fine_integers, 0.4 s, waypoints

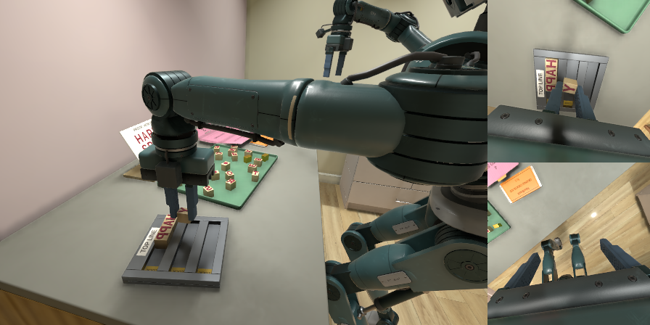R 394 -136 277, 0 0 -100, 0 -100 0, 110. L 358 588 71, 0 -1 -100, -86 -51 0, 23. Base. Camera 60 784 338, 57 -70 -43, -77 -64 3
39358,-13556,27687,31413,7,12,11000,35792,58767,7146,27280,-15465,54,2280,0,0,0

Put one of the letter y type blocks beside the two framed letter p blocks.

39365,-13561,27684,31410,7,6,11000,35779,64737,5304,28296,-13786,45,1175,-19,-9,1
